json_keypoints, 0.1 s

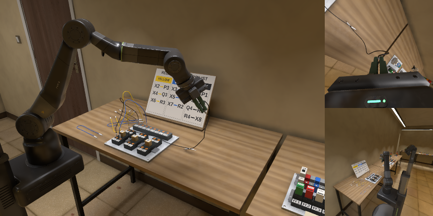R 450 -593 275, 37 -34 -87, 66 -56 50, 5. Base. Camera -372 -1022 677, 73 56 -39, 59 -80 -5
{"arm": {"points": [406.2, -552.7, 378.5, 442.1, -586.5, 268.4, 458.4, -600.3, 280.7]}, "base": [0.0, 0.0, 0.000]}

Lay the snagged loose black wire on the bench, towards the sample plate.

{"arm": {"points": [411.6, -558.9, 389.7, 445.2, -600.2, 281.7, 461.3, -607.1, 291.3]}, "base": [0.0, 0.1, 0.000]}
